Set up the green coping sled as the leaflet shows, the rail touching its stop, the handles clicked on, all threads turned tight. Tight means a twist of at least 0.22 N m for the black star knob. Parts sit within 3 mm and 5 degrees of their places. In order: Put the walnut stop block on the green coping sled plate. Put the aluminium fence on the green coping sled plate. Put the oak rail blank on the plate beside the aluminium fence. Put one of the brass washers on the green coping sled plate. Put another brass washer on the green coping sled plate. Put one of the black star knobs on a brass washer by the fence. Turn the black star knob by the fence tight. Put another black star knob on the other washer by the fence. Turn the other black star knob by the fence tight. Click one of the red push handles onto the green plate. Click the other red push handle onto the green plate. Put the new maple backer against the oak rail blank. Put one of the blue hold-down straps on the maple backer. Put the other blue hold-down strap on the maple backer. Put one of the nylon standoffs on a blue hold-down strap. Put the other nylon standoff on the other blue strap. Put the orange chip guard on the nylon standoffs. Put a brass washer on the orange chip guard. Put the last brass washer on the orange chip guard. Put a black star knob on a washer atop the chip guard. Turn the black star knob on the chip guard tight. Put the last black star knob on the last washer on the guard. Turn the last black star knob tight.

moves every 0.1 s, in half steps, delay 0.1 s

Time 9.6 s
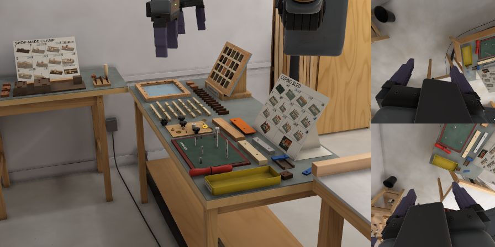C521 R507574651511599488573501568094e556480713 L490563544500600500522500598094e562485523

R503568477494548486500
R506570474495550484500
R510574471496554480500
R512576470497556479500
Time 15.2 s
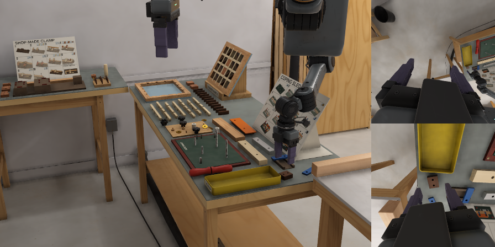C521 R596703662501600500448501585060e646617726 L490563544500600500522500598094e562485523

R509538504
R505520503
R502508501
hold
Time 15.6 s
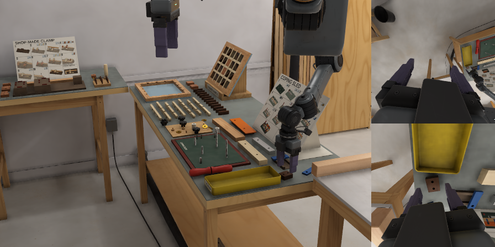C521 R597709663500600500448500585060e649617724 L490563544500600500522500598094e562485523

hold
R499520497500502500500
R497538496500504500500
R498538499
R499530502
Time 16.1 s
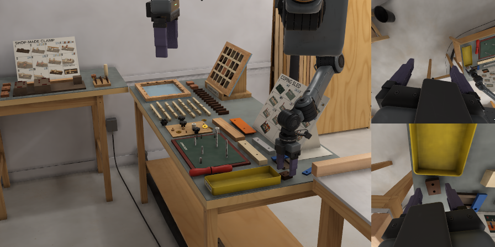C521 R597714662500600500449501586060e649617720 L490563544500600500522500598094e562485523

R502516501
R501504498
hold
R499500502499500502460
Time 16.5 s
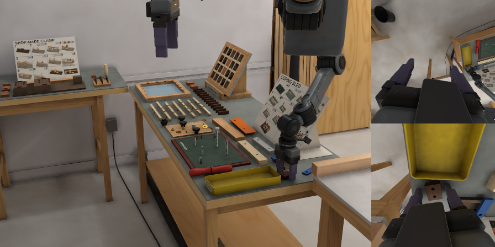C521 R597717662500600500449500586060e649618719 L490563544500600500522500598094e562485523

R500500500500500500460
R500500500500500500460
hold
R500500500500500500460
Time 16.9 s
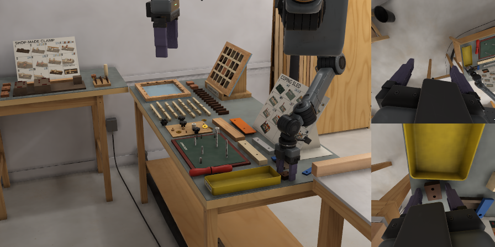C521 R597717662500600499449500586050e650618719 L490563544500600500522500598094e562485523

R500500500500500500460
R500500500500500500490
R500500500500500500490
R500500500500500500490
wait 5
R500480500
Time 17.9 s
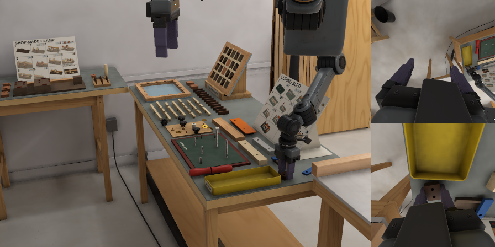C521 R597717662500600499449500586035e650618719 L490563544500600500522500598094e562485523

R499458502
R492440512
R480432523500502500500
R459444542500504500500
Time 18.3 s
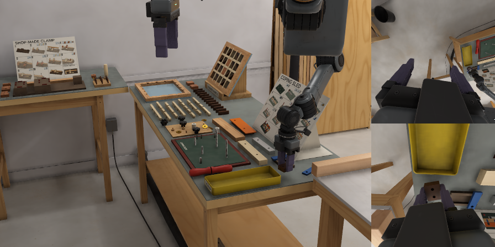C521 R595705665500600499450501586035e649616726 L490563544500600500522500598094e562485523

R442464558501504498500
R432478569500506500500
R431484573500506500500
R433488576502506501500
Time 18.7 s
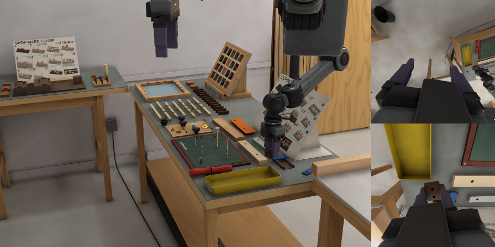C521 R581699679500600499453501588035e656614719 L490563544500600500522500598094e562485523

R431490577502506501500
R431490577502506501500
R431488575502506501500
R431488577502504501500
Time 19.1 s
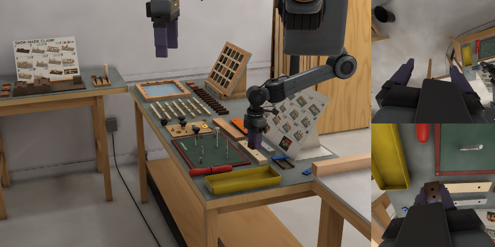C521 R565696696500600499457500590035e653618702 L490563544500600500522500598094e562485523

R431488575500506500500
R431488573500506500500
R431488573502506501500
R431488575503506499500
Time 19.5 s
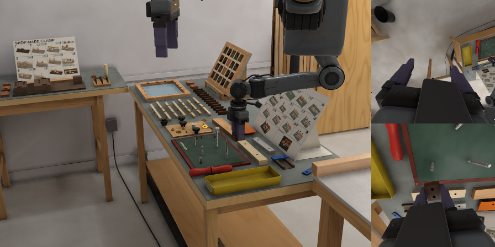C521 R550694712500600499461501592035e638625693 L490563544500600500522500598094e562485523

R431488575500506500500
R431488575500506500500
R432488574
R431486575502504501500
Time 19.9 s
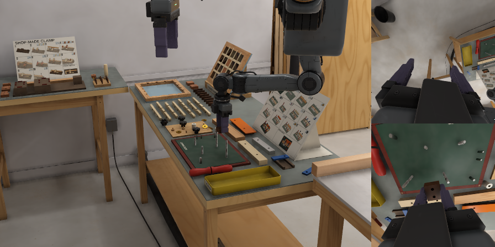C521 R535691729500600499464501593035e618629696 L490563544500600500522500598094e562485523

R431486575502506501500
R431488575500506500500
R432492574500506500500
R438508567502506501500
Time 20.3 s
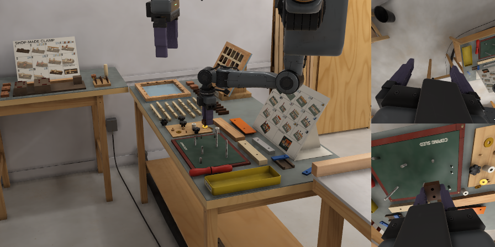C521 R519689746500600499469501595035e600629705 L490563544500600500522500598094e562485523

R447530557502504501500
R469554536
R487568513502502501500
R499564502
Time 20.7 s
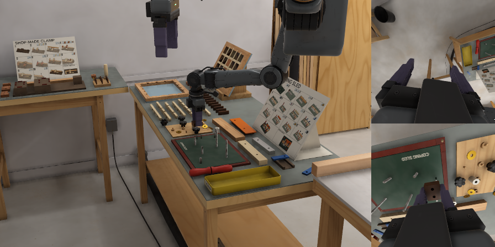C521 R511700754500600499471501596035e589626712 L490563544500600500522500598094e562485523

R500546500
R500524500
hold
hold
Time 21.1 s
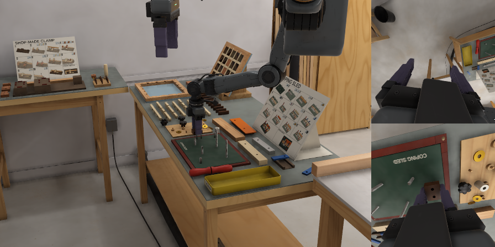C521 R511706754500600500471500596035e588626713 L490563544500600500522500598094e562485523

hold
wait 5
R508504511
R515506519
R514510516
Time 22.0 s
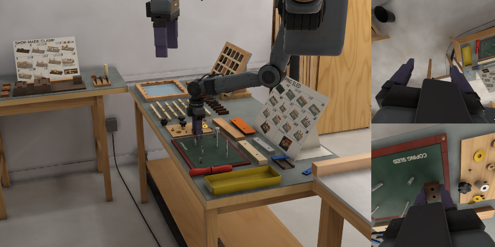C521 R513707756500600500471500596035e589626714 L490563544500600500522500598094e562485523

R505516507
R502516501
R500512500
R500508500
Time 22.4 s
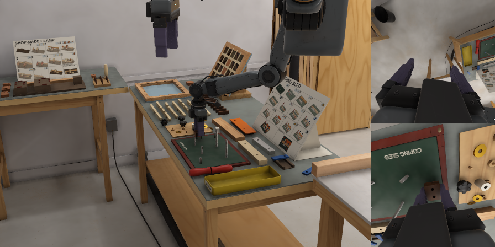C521 R514710757500600500471500596035e589626715 L490563544500600500522500598094e562485523

hold
hold
hold
R500510500e494500495
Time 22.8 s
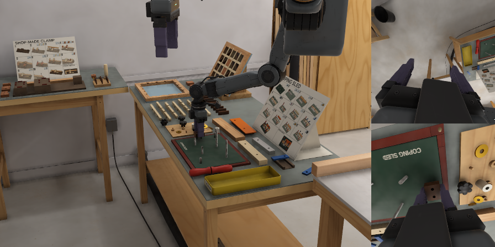C521 R514710757500600500471500596035e588626715 L490563544500600500522500598094e562485523

R500518500
R501518498
R500514500
R500508500
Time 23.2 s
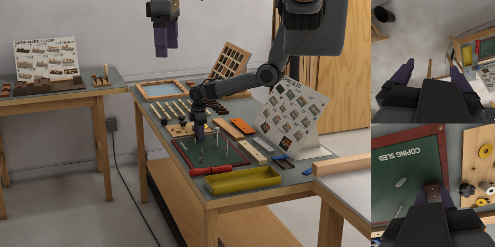C521 R514714757500600500471500596035e587625715 L490563544500600500522500598094e562485523

hold
hold
R500500500498500499513
hold
R500500500500500500500
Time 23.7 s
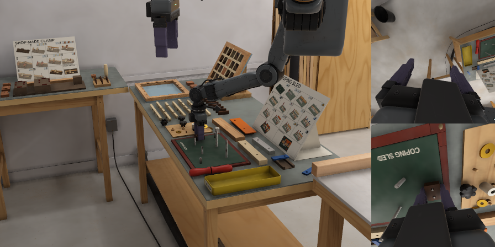C521 R514714757500600499471501596035e586625715 L490563544500600500522500598094e562485523

hold
hold
hold
R501490498
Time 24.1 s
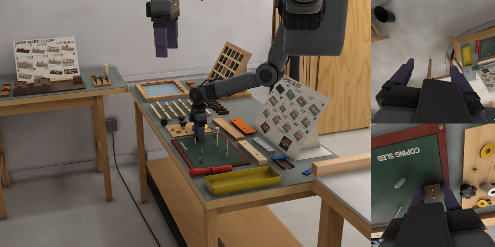C521 R514714757500600499471501596048e586625715 L490563544500600500522500598094e562485523

R503470499
R513460497500490500500
R532462494500478500500
R548474488500470500506
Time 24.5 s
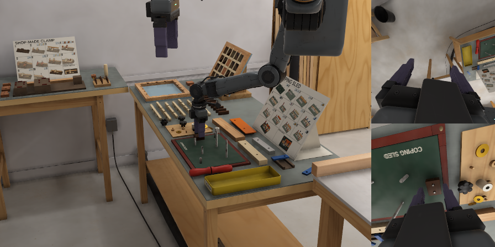C521 R516708757500600500466500594048e593627712 L490563544500600500522500598094e562485523

R554490486500464500500
R554502486500462500500
R554506486500464500500
R554504486498464499500
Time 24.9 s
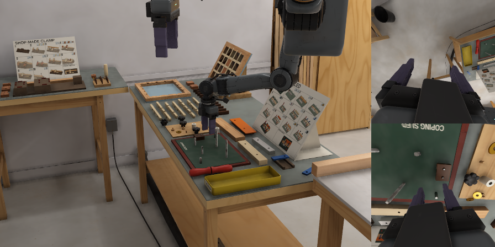C521 R528706754500600500442500581054e604629708 L490563544500600500522500598094e562485523

R552502485498464499500
R552504485500464500500
R554504485500464500500
R554504486500464500500
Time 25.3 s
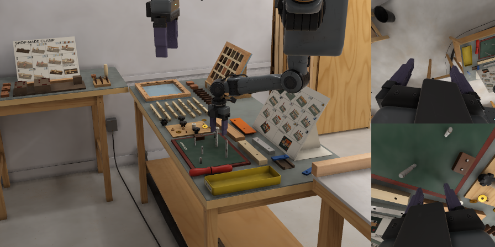C521 R539706750500600500421500562054e614630704 L490563544500600500522500598094e562485523

R554504486500464500500
R554504486500464500500
R554504486500466500500
R554502486498466499500
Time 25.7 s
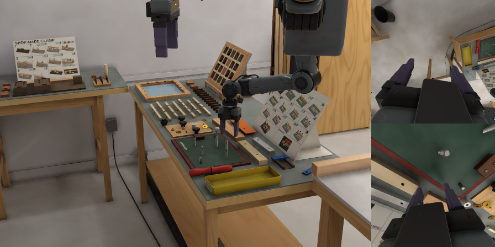C521 R552707747500600500407500538054e624629702 L490563544500600500522500598094e562485523

R552502485498464499500
R551504487500464500500e543490490
R554504486500464500500
R554504486500464500500
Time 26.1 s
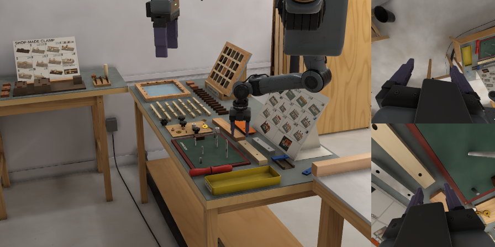C521 R563708744500600500401500511054e634626699 L490563544500600500522500598094e562485523

R553504488500464500500
R554502486500464500500
R553504484497464501500
R549504486497468501500
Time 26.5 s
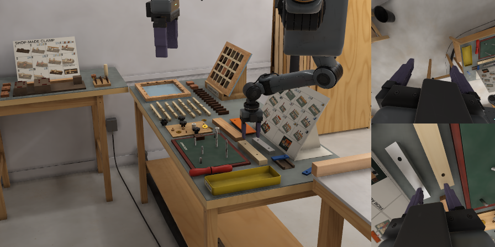C521 R575708741500600500401500483054e646622702 L490563544500600500522500598094e562485523

R540502491500474500500
R528502494500480500500
R513502495500490500500
hold
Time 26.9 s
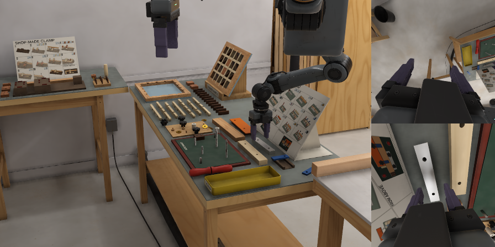C521 R583709739500600500406500465054e653618705 L490563544500600500522500598094e562485523

hold
R500500500500500500500
hold
hold
R501518503e497502505
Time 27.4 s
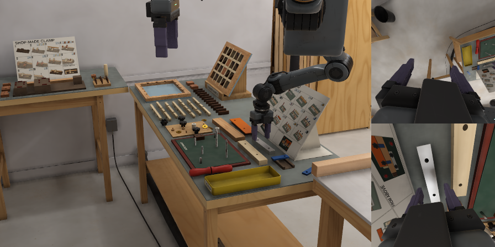C521 R583709739500600500406500465054e653618705 L490563544500600500522500598094e562485523

R502536505e497502514
R503538504e497500519
R501530503e497498514
R500516500
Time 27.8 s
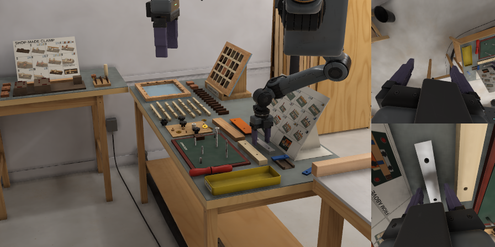C521 R584717740500600499406500465054e652618709 L490563544500600500522500598094e562485523

R500504500
hold
R500500500500500500460
R500500500500500500460
R500500500500500500460
hold
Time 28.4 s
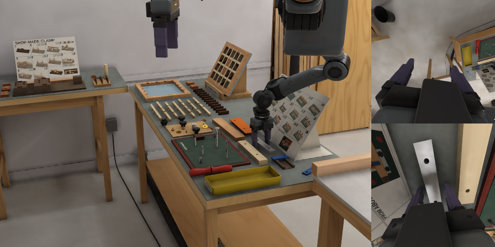C521 R584717740500600500406500465047e652618709 L490563544500600500522500598094e562485523

R500500500500500500460
R500500500500500500467
hold
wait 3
R500482500
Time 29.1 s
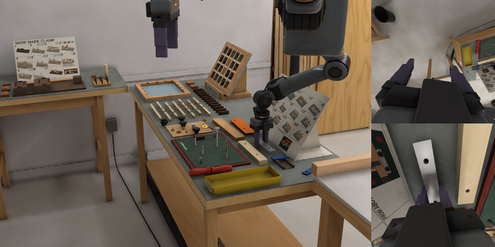C521 R584717740500600500406500465030e652618709 L490563544500600500522500598094e562485523

R498462499
R498440499
R495424502e482514451
R478424500e447530440
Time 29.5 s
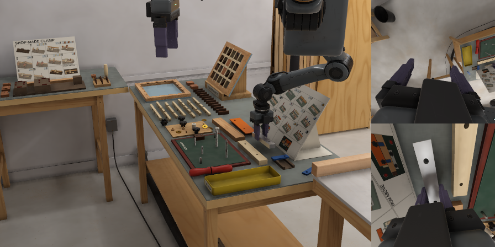C521 R583705740500600500406500465030e652619702 L490563544500600500522500598094e562485523

R456432498e397546424
R432452498501502498500e372544421
R412476492499504497500e385530443
R404486491498504499500e418518482
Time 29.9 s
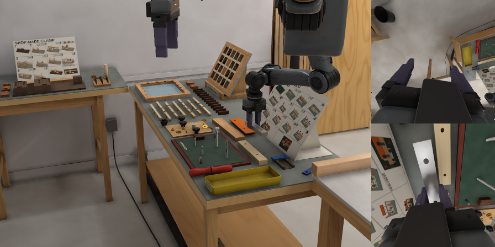C521 R570694739500600500406500466030e629627688 L490563544500600500522500598094e562485523

R401488493e438514512
R402490494500502500500e444514528
R401490493500504500500
R402488494
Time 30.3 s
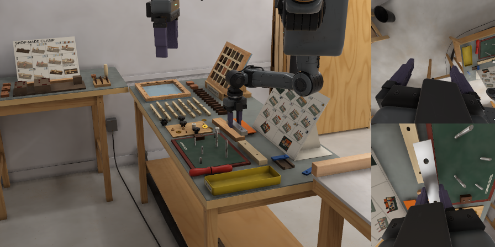C521 R548692737501600500405500468030e616629693 L490563544500600500522500598094e562485523

R402490494499502502500
R403492492499502502500
R408498492500502500500
R425522494500502500500
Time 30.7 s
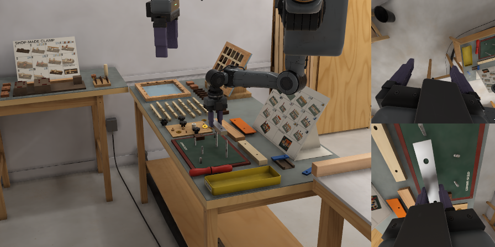C521 R527691736501600500405500470030e602630703 L490563544500600500522500598094e562485523

R450546498
R479552498
R496540500
R501522498
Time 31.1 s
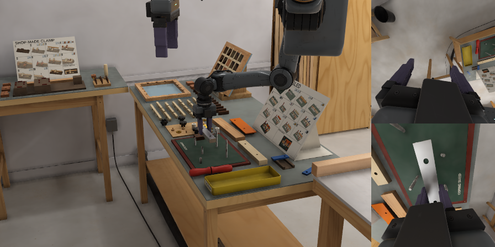C521 R520701735501600500405501470030e600628715 L490563544500600500522500598094e562485523

hold
hold
R501498503
hold
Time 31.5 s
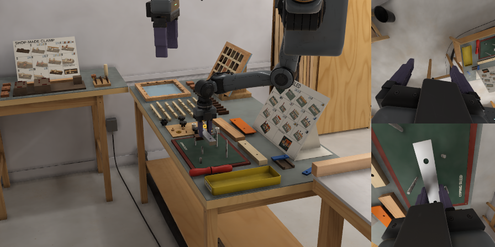C521 R520702735500600500405500470030e601628715 L490563544500600500522500598094e562485523

hold
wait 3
R485500495500502500500
R470502489
R459502489
